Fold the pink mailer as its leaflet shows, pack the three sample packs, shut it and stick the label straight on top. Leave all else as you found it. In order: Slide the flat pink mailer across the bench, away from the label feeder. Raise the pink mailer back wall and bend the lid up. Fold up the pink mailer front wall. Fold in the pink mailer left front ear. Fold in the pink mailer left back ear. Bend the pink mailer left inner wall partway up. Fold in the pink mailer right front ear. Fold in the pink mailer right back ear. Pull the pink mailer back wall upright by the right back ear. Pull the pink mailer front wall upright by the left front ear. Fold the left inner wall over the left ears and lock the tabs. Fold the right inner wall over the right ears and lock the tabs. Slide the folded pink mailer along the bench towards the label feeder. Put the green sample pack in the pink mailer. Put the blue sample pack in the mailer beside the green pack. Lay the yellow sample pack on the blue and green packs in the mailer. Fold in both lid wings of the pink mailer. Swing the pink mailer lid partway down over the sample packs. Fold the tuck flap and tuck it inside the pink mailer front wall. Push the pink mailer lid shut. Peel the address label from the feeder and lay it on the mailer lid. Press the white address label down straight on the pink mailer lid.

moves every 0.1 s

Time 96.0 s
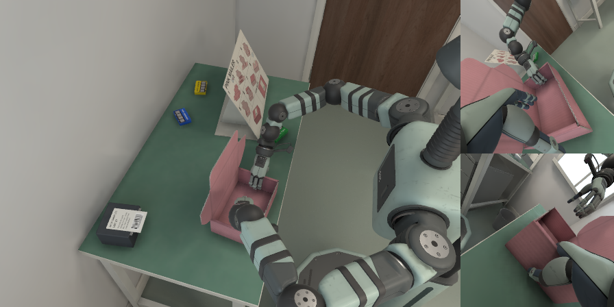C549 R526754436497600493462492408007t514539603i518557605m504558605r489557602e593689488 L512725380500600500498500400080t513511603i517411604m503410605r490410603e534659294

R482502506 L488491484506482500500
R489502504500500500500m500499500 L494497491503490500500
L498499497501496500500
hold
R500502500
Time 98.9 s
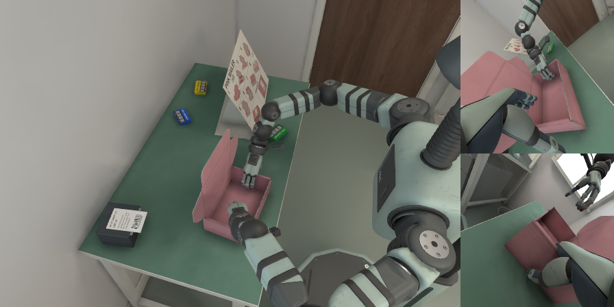C549 R521754437497600493462492408014t514535604i518561605m504561605r489561602e589688486 L508723376500600506515506401080t513511603i517411604m503410605r490410603e538660288

Rt499481501i500511501m500510501r500509500
Rt499479501i500512501m500512501r500510500
Rt499481500i500512500m500512500r500511500
Rt500484500i500512500m500512500r500512500
Rt500486500i500511500m500512500r500512500
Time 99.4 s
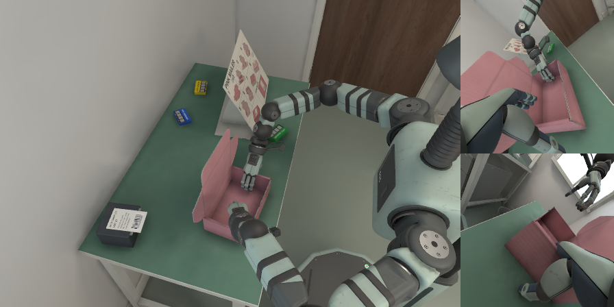C549 R521754437497600493462492408059t513508605i518580605m504579605r489577603e589688486 L508723376500600506515506401080t513511603i517411604m503410605r490410603e538660288

Rt500487500i500510499m500511500r500510500
Rt500488500i500507499m500509500r500508500
Rt500488499r500507500
Rt500491499r500506499
hold
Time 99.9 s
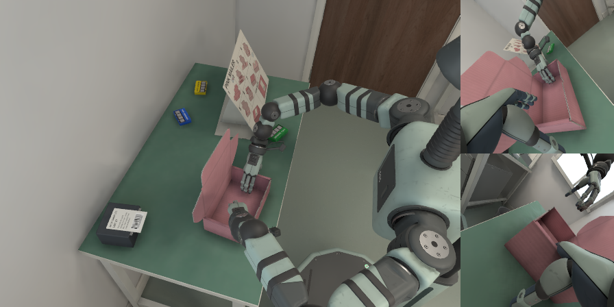C549 R521754437497600493462492408081t513491604i518589604m503589606r489589602e589688486 L508723376500600506515506401080t513511603i517411604m503410605r490410603e538660288

hold
hold
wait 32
R501498500
R501488500
R500477500
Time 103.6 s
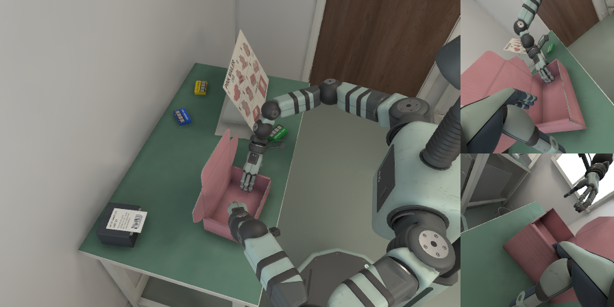C549 R521751437497600493462492408081t513490603i518589604m503590606r489591602e589687486 L508723376500600506515506401080t513511603i517411604m503410605r490410603e538660288

R501466500
R502460500
R504454500e500483505
R506454499
R508466501
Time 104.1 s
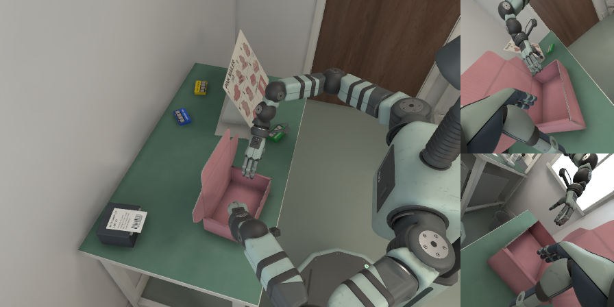C549 R523729437497600493462492408081t513490603i518589604m503590606r489591602e590679490 L508723376500600506515506401080t513511603i517411604m503410605r490410603e538660288

R509481503500502500500
R509493507500506500500
R510500512500510499500
R513503517500514499500
R514504522500518499500
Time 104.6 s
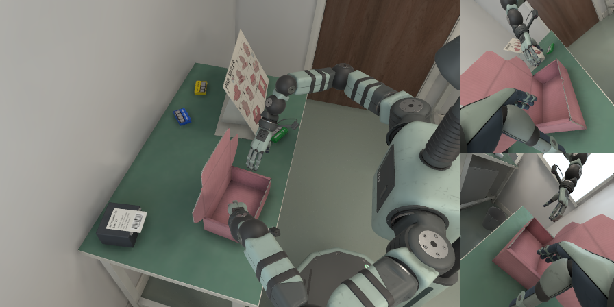C549 R528727443497600494447493416081t513490603i518589604m503590606r489591602e598677495 L508723376500600506515506401080t513511603i517411604m503410605r490410603e538660288

R514505527500523499500
R515506531500526498500e536502512
R516506534500528498500e536502510
R515507536501530499500
R515507538501533499500
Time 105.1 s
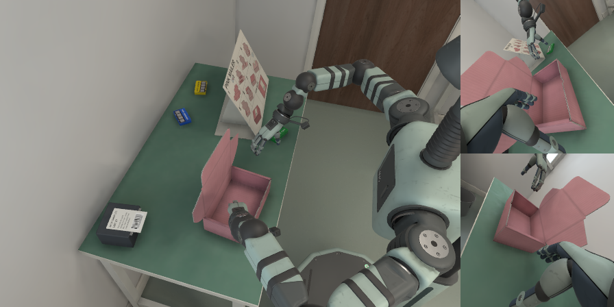C549 R535731461497600496412495452081t513490603i518589604m503590606r489591602e618677501 L508723376500600506515506401080t513511603i517411604m503410605r490410603e538660288

R516507539500534498500
R516508539500534498500
R516508540501534498500
R515508539501533498500
R514507537500532498500
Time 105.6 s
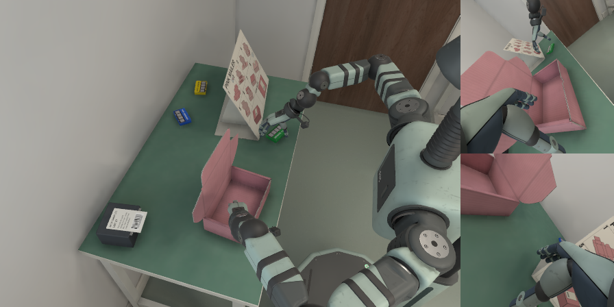C549 R543735482498600497401499512081t513490603i518589604m503590606r489591602e631673503 L508723376500600506515506401080t513511603i517411604m503410605r490410603e538660288

R513507535500530498500
R512506533501529499500
R511506530501526499500
R510505526501523499500
R508505521500519498500
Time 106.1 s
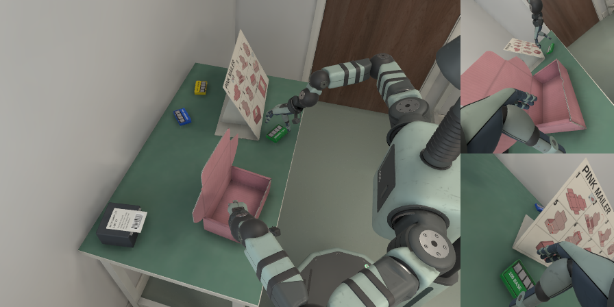C549 R549739498499600498417501556081t513490603i518589604m503590606r489591602e633672503 L508723376500600506515506401080t513511603i517411604m503410605r490410603e537660288

R506504515500514499500
R504502508501508500500
hold
R501499499
hold
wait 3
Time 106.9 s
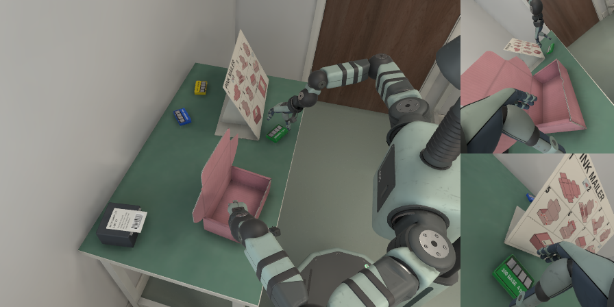C549 R550740501500600499423501564081t513490603i518589604m504590606r489591602e632673503 L508723376500600506515506401080t513511603i517411604m503410605r490410603e538660288

R501498499
hold
hold
R501501499t500502501r500499500e498506498
R500509499500501500500t500508501i500496501m500496500r500495500e497508499
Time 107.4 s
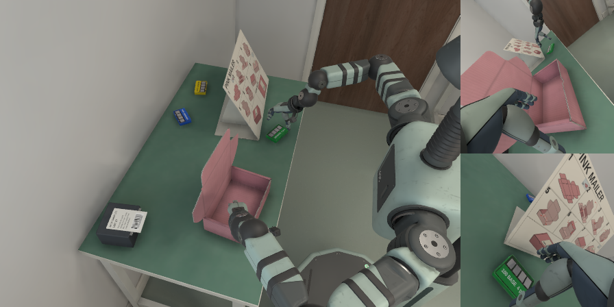C549 R550740501500600499423501564081t513490603i518589604m504589606r489590602e632673502 L508723376500600506515506401080t513511603i517411604m503410605r490410603e538660288

R500520498500502499500t500509501i500495501m500495500r500494500
R499526499500502500500t500504501i500495501r500494500
R500528499500502500500t500502501i500495500m500496500r500494500
R500525499i500495500m500496500r500494500
R501521499m500496500r500494500
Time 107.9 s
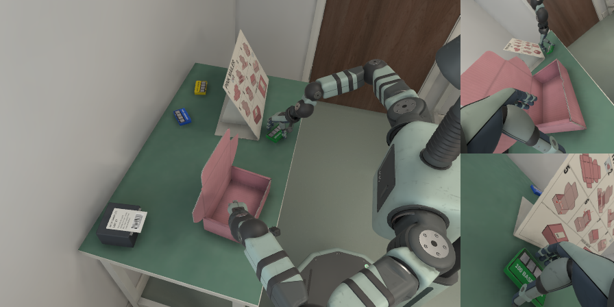C549 R549753501500600498425501567072t513497605i518580606m504582605r489580602e630678502 L508723376500600506515506401080t513511603i517411604m503410605r490410603e538660288

R501514500i500496500m500495500r500494500
R501508499t500501499i500496500m500495500r500494500
R501504499i500496500m500495500r500494500
Rt500502499i500496500m500495500r500494500
Rt500504500i500496500r500494500
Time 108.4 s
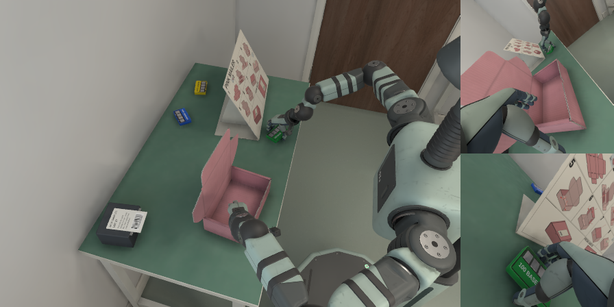C549 R549756501499600499426500567066t513499604i518575605m503579605r489571602e630679502 L508723376500600506515506401080t513511603i517411604m503410605r490410603e538660288

R502503498t500505500i500496500m500494501r500495500
Rt500505500i500495500r500495500
Rt500505500i500495500r500495500
Rt499500500i500495500r500500501
Rt500499500i500495500r500501500
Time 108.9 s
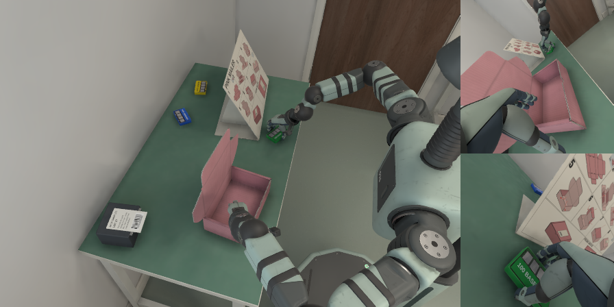C549 R548756501499600499426500567059t513503604i518569605m503578605r489567602e630679502 L508723376500600506515506401080t513511603i517411604m503410605r490410603e538660288

Ri500495500
Ri500495500
R503502498t500501500i500500499m501500500
R503499498t500506500i500498500m500498500r500499500
R502491498t500511500i500496500m500497500
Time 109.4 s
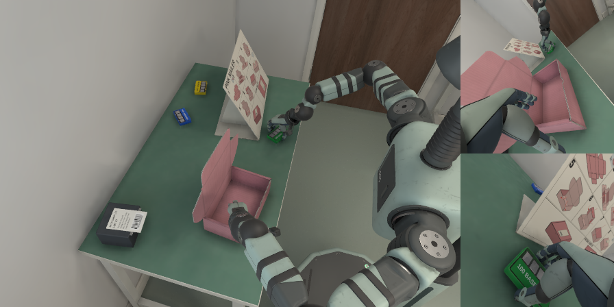C549 R549756501500600499425501567058t513503604i518568605m503578605r489568602e630679502 L508723376500600506515506401080t513511603i517411604m503410605r490410603e538660288

R501481499t500513500i500494500m500495500
R500467499i500493499r501498500
R501459498t501512500i500490499m500496500
R500462493
R499471484500498500500
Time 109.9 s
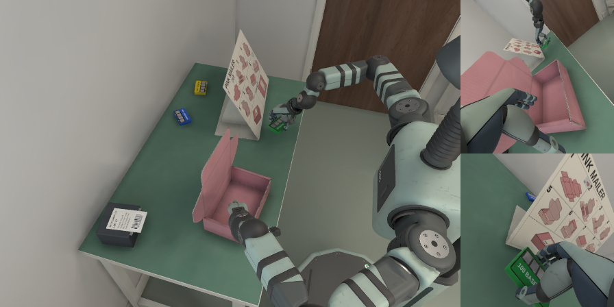C549 R549739499500600499425501566053t513505605i518568605m503572605r490568602e630674502 L508723376500600506515506401080t513511603i517411604m503410605r490410603e538660288

R496478464499495500500r500498500e482504498
R494483446499493500500e468505496
R493489443500493499500e459500496
R492491449501494500500e457490495
R493493453500495500500e456478492
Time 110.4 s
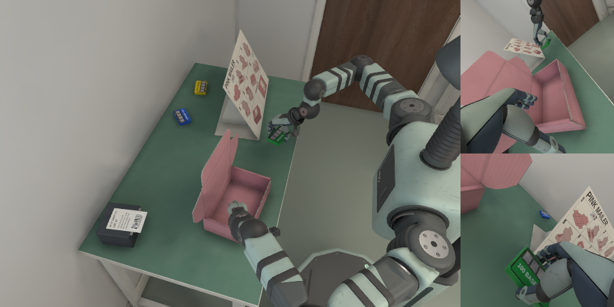C549 R545733474500600498418501557053t513505605i518568605m503572605r490568602e615673501 L508723376500600506515506401080t513511603i517411604m503410605r490410603e538660288

R492493452500495500500e449468487
R489493448500494500500e442463477
R482494444500493500500e438462466
R474495442500494500500e438463455
R467495443500494500500e444462446
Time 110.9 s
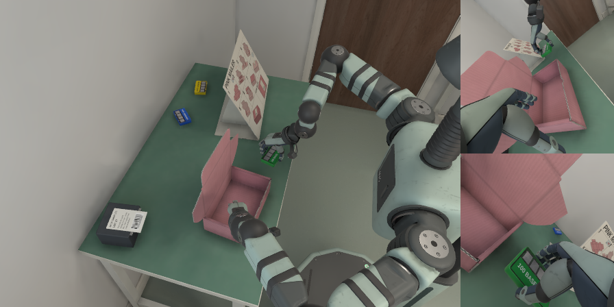C549 R536730446500600498412501548053t513505605i518568605m503572605r490568602e585654487 L508723376500600506515506401080t513511603i517411604m503410605r490410603e538660288

R462495444500494500500e452463439
R461495447500494500500e463473443
R462496452499494500500e472490453
R467498462499495500500e480502466
R474498472
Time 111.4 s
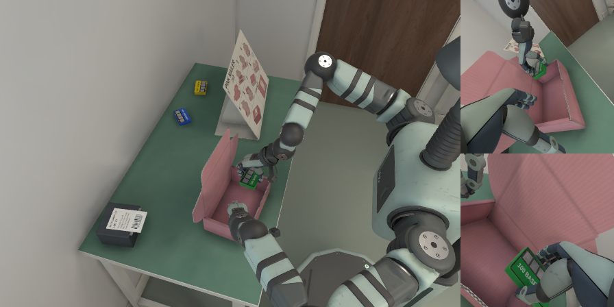C549 R516729422501600499408502540053t513505605i518568605m503572605r490568602e567643460 L508723375500600506515506401080t513511603i517411604m503410605r490410603e538660288

R484499483500498501500
R494499492
hold
R502499501
hold
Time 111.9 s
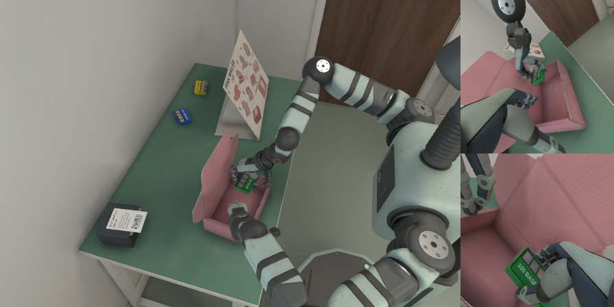C549 R513729419501600499408501539053t513505605i518568605m503572605r490568602e565644456 L508723376500600506515506401080t513511603i517411604m503410605r490410603e538660288

hold
hold
R501499502
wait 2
R502500501
Rt502512500
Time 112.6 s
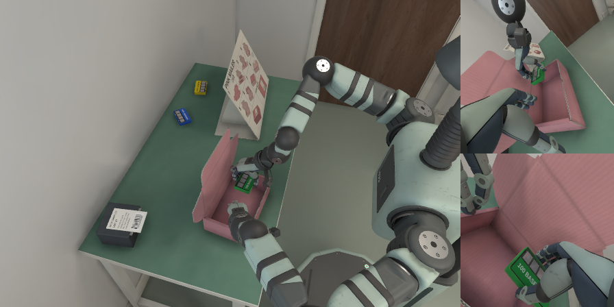C549 R513729420500600499408501539053t513505605i518568605m503572605r490568602e565644456 L508723376500600506515506401080t513511603i517411604m503410605r490410603e538660288

R502502500t502511500i499492499
R501514500t502510500i499493499m500501500
R501529500t501509500
R501541501t500508500i500493500
R501544501t500507500i500494500m500501500
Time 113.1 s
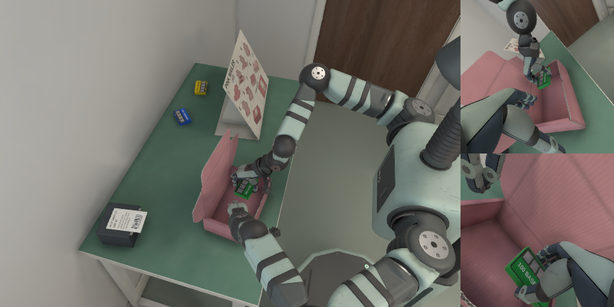C549 R513740419501600499408501539053t514505605i517568605m503573605r490567602e562651455 L508723375500600506515506401080t513511603i517411604m503410605r490410603e538660288

R501537501e493529496
R501527500e497523499
R501520501t499506500
R502515501
R502511500
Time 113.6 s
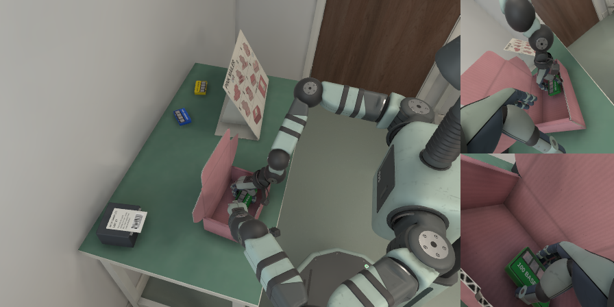C549 R513754420501600499408501539054t514504605i518568606m503573605r490567602e560662453 L508723376500600506515506401080t513511603i517411604m503410605r490410603e538660288

R501507500
hold
Rm500501500
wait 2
R502501500
R502500500
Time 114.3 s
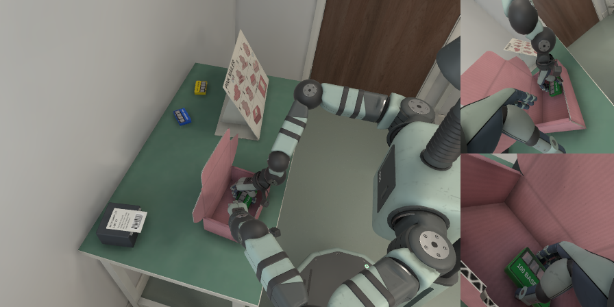C549 R513755420500600499408500539054t513503604i517567605m503573605r490567602e560662453 L508723376500600506515506401080t513511603i517411604m503410605r490410603e538660288

hold
hold
R501499500500500500500
hold
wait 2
R502500501t500506500i500496499r499499500 L501499495500496500500
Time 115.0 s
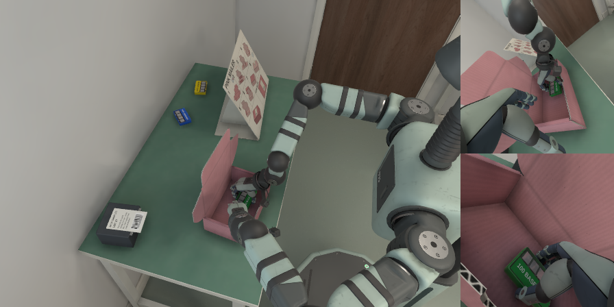C549 R512755419500600499408500539055t513503604i518567606m503574605r490567602e560662453 L508723375500600506515506401080t513511603i517411604m503410605r490410603e538660288

Rt500503500i500498500r500499500 L500499488500491500500
R502500500500500499500t500499500i500501500r500501500 L500499482500486500500
R502499500m500501500 L499499479500484499500
R502494500t500499500i500501500m500501500r500501500 L498499476500481499500
R501487501t500499500i500501500m500502500r500502500 L498499473500478499500
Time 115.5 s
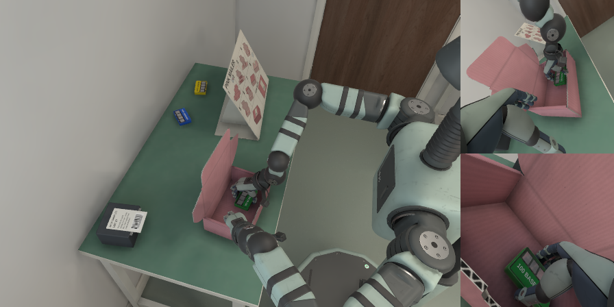C549 R513755419501600499408501539057t513502604i518569605m503574605r489568602e560662453 L507723366499600506539506408080t513511603i517411604m503410605r490410603e544660279

R501474501t500498500i500502500m500503500r500503500 L498499470500476499500
R501462501t500495500i500507500m500506500r500508500 L498498467500474499500
R501451500t500492500i500513500m500509500r500513500 L498498464500472499500
R502448501t500490499i500514500m500511500r500515500 L497498462500470499500
R506462507499497500500i500513498m500509500r500514500e512477515 L496498460500469499500
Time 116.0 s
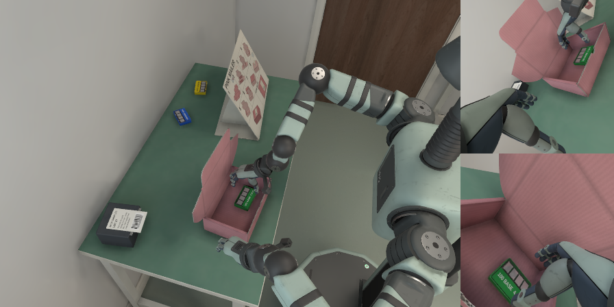C549 R513735420501600499408501539077t513494604i518582606m503584605r489581602e563648455 L505722348499600506578505438080t513511603i517411604m503410605r490410603e554661269

R512480517499494500500t500496499e516489528 L496498459499468499500
R523491535500488500500e528495548 L496498459499466499500
R533494549500483500500m500501500r500502500e546498565 L496498459500466499500
R542496558500479499500e565505574 L497498457500465499500
R544496558500479499500e579513570 L497498455499464499500
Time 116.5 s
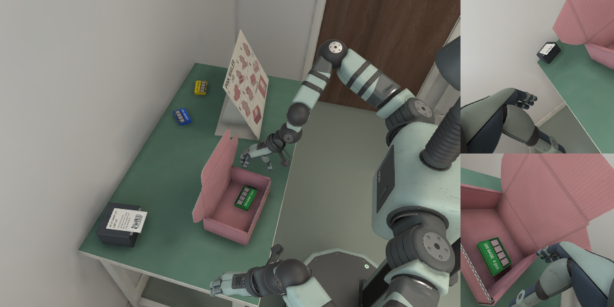C549 R526728438501600499401502516081t513490603i518585605m503589605r489590602e583645482 L502722325498600505600503494080t513511603i517411604m503410605r490410603e560661265

R539497550500481500500 L497498455499465499500
R530499539500485500500 L496499456500466498500e493490506
R516499522500491500500 L495499461500469498500e492478508
R505500508 L495499465500473499500e493472510
L496499466500474499500e494472511
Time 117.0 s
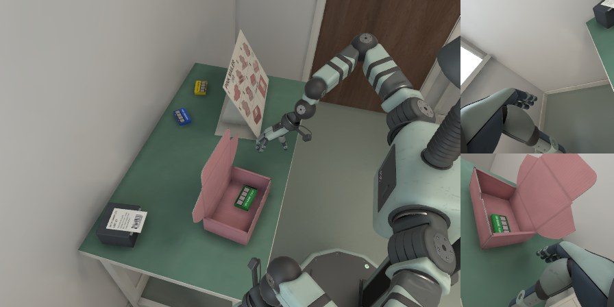C549 R538728454501600498400501493081t513490603i518585605m503589605r489590602e610651499 L500721304498600503587500550080t513511603i517411604m503410605r490410603e558654267

L497499463500471499500e493472513
L497498460499469499500e492474514
L497498461499470499500e491477516
L497498462500471499500e490478518
L497498465500473499500e489480519
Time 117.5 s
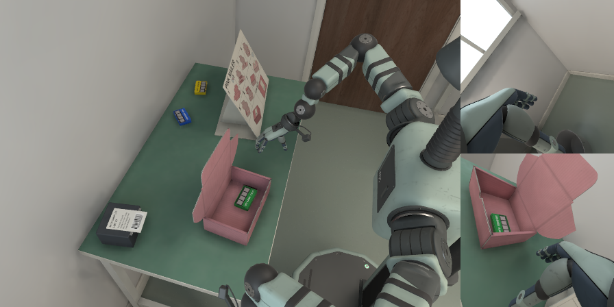C549 R538728455501600499400501494081t513490603i518585605m503589605r489590602e610651499 L498721284499600502549499587080t513511603i517411604m503410605r490410603e555641274

L498498467500474499500e488483520
L498499471500477499500e488487520
L498499474500480500500e488490519
L499499477499482500500e488493518
L500498481499485499500e488496517
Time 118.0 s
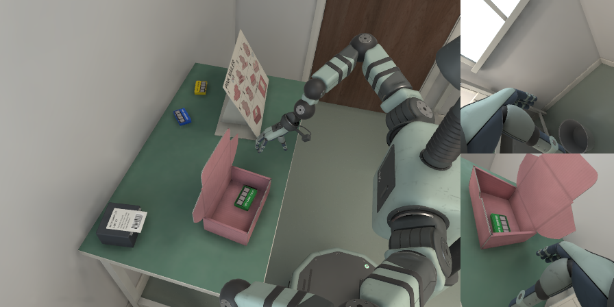C549 R538728454502600499400501494081t513490603i518585605m503589605r489590602e610651499 L496720269499600501510499599080t513511603i517411604m503410605r490410603e549634283

L500499485500488499500e490499513
L500499489500492500500e493500509
L500499495500496500500
hold
hold
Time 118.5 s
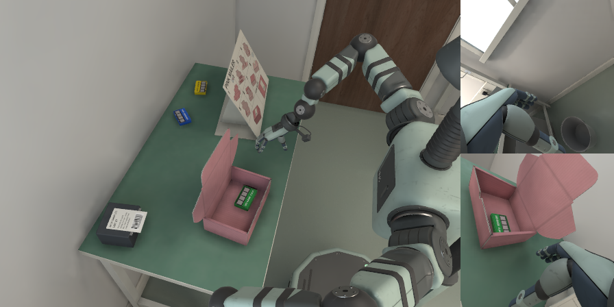C549 R538728454502600499400501494081t513490603i518585605m503589605r489590602e610651499 L496720264500600501497499600080t513511603i517411604m503410605r490410603e547634287

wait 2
B500500499
B503499494
B507498486
B511496477
B515494469
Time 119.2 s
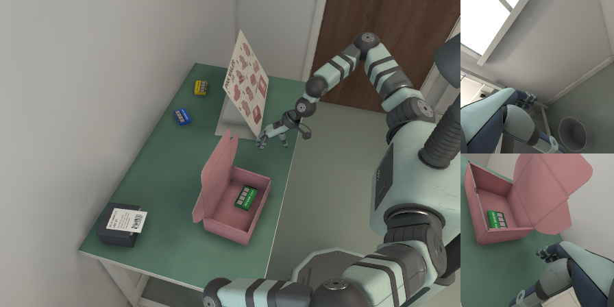C549 R539728459501600499400501497081t513490603i518585605m503589605r489590602e612651501 L490720270500600501501499600080t513511603i517411604m503410605r490410603e541634292

B520492460
B524491452
B527490445
B529489439
B532487433
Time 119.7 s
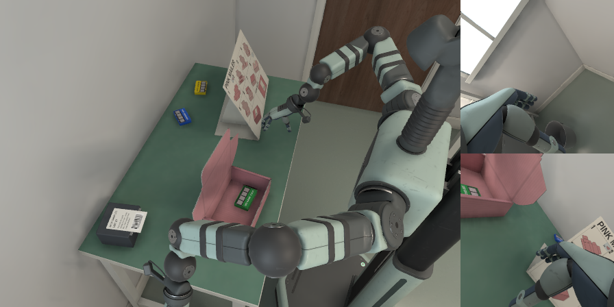C549 R546728483501600498401502516081t513490603i518585605m503589605r489590602e626651511 L463720307500600501519499598080t513511603i517411604m503410605r490410603e517634318

B534486427
B537485423
B538484420
B540483417
B540483416
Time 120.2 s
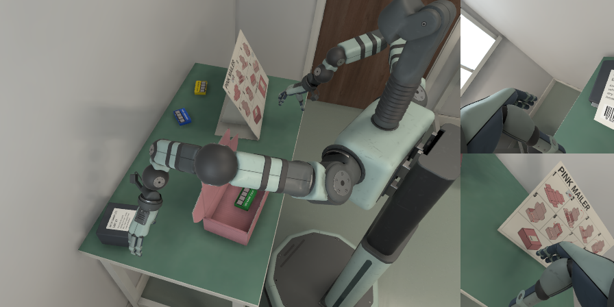C549 R565728518501600498410502543081t513490603i518585605m503589605r489590602e649651521 L436720371501600501546499589080t513511603i517411604m503410605r490410603e492634367

B540483414
B540483415
B539483417
B538484419
B537485422
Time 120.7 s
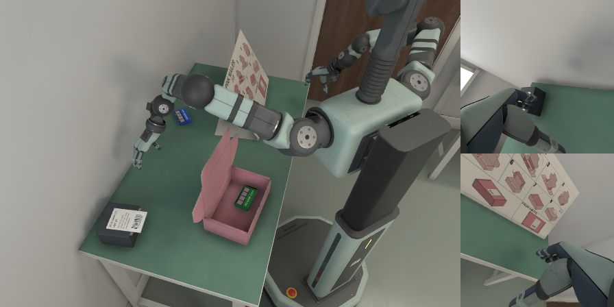C549 R596728547500600498427502568081t513490603i518585605m503589605r489590602e678651525 L428720447501600501571499571080t513511603i517411604m503410605r490410603e480634425

B535486426
B533487432
B530488438
B527489444
B523491450
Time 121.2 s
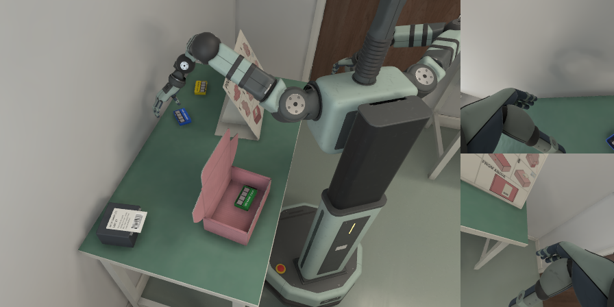C549 R626728562500600498446502584081t513490603i518585605m503589605r489590602e700651521 L439720506501600500586499551080t513511603i517411604m503410605r490410603e484634473

B520493458
B516494467
B512495476
B508497484
hold
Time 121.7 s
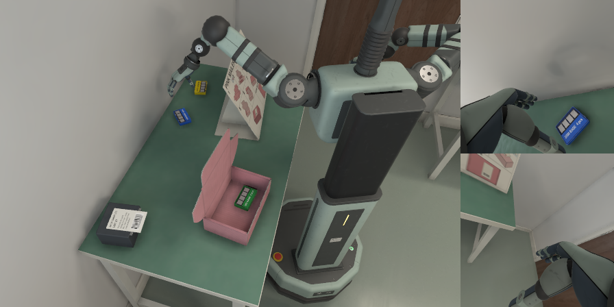C549 R641728567499600498455501589081t513490603i518585605m503589605r489590602e710651518 L449720532501600500591499541080t513511603i517411604m503410605r490410603e489634494

hold
hold
hold
hold
hold
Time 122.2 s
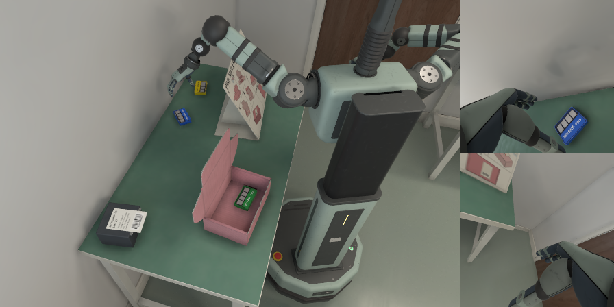C549 R641728567499600498456501590081t513490603i518585605m503589605r489590602e709651518 L449720532501600500591499541080t513511603i517411604m503410605r490410603e490634494

L500509498e502503506
L498520495500499500500e503506510
L497530493
L497534493500499501500
L497531493
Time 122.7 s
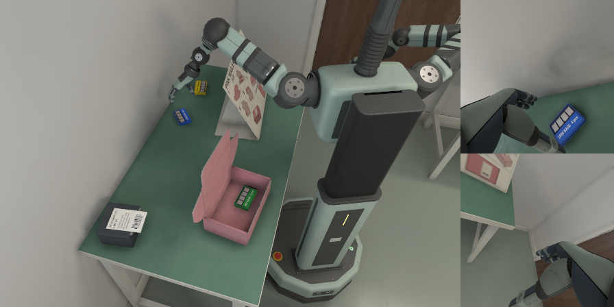C549 R641728567499600498456501590081t513490603i518585605m503589605r489590602e709651518 L448732530501600500591499542080t513511603i517411604m503410605r490410603e489639498

L497524495
L499512497
hold
L501499499
hold
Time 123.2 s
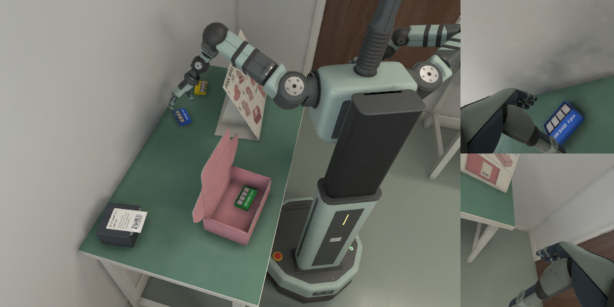C549 R641728567499600498456501590081t513490603i518585605m503589605r489590602e709651518 L447738529500600500591500542080t513511603i517411604m503410605r490410603e489642499

hold
hold
hold
L500498499
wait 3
L500509500500499500500t500497501i500503501m500504500r500504500
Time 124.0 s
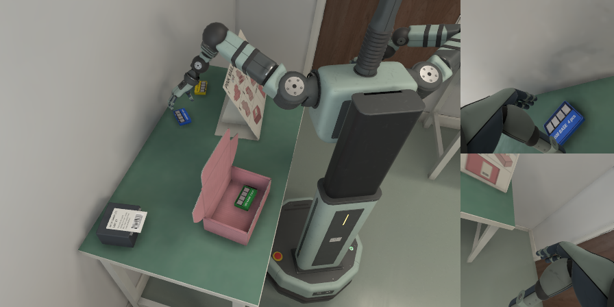C549 R641728567499600498456501590081t513490603i518585605m503589605r489590602e709651518 L447738529500600500591500542080t513511603i517411604m503410605r490410603e489642499

L499519501t499496501i500505501m500505500r500505500
L499526502500499500500t499495501m500505500
L498528502t500495500i500505500m500505500r500503499
L499526500t500494500i500505500m500505500r500504499
L500521499t500495500i500505500m500505500r500504500
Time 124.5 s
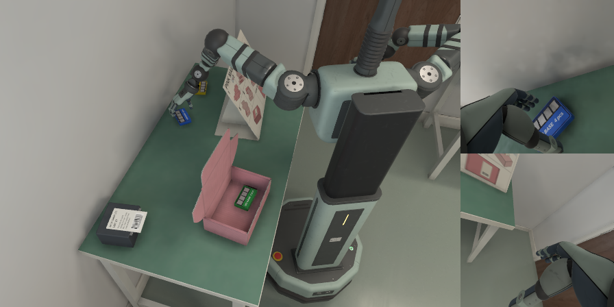C549 R641728567499600498456502590081t513490603i518585605m503589605r489590602e709651518 L446751530500600500590500544072t513503604i517419605m503418605r490416602e490652505

L501514499t500494500i500505500m500505500r500505500
L501508499t500494500i500505500m500505500r500506500
L501503499t500495500i500505500m500505500
Lt500494500i501505500m500505500r500505500
Lt500495500i501500500m500505500r500506500
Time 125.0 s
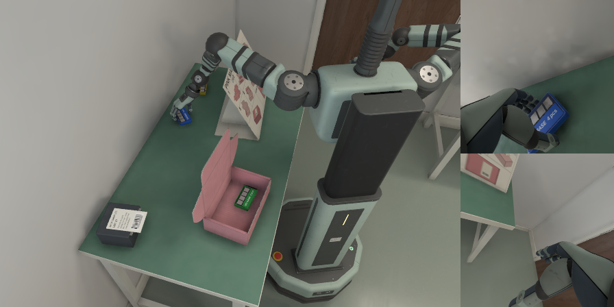C549 R641728567499600498456501590081t513490603i518585605m503589605r489590602e709651518 L446755530500600500590500544057t513495604i517426605m503425605r490424602e490655506

Lt500495500m500505500
Lt500495500m500505500r500505500
Lt500497500i500503500m500501500r500505500
Lt500492500i499506500r500501500
Lt500488499i499508500m500502499r500501500
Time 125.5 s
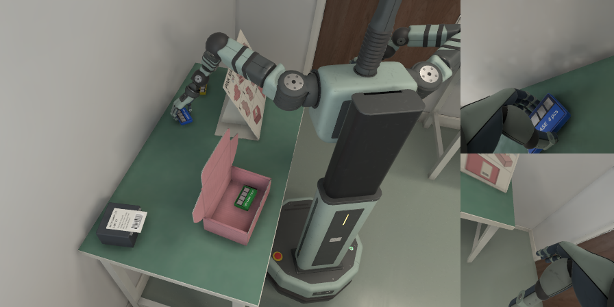C549 R641728567499600498456501590081t513490603i518585605m503589605r489590602e709651518 L446755530500600500590500544052t513493604i518427605m503428605r490429602e490655506

hold
Lt499488499i500507500m500504500
L500498499t499488499m500505500
L500495499
L501489499
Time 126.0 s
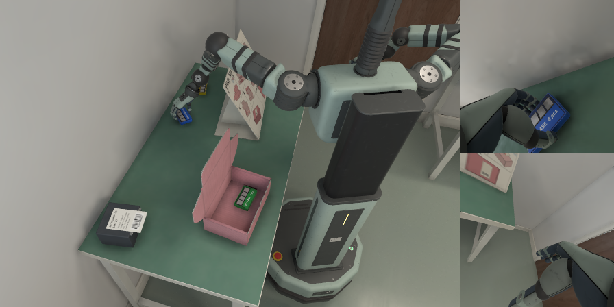C549 R641728567499600498456501590081t513490603i518585605m503589605r489590602e709651518 L446754530500600500590500544050t513491604i518428605m503428605r489428602e490654506

L501483499
L500474498
L500468498
L501467499
L501473499
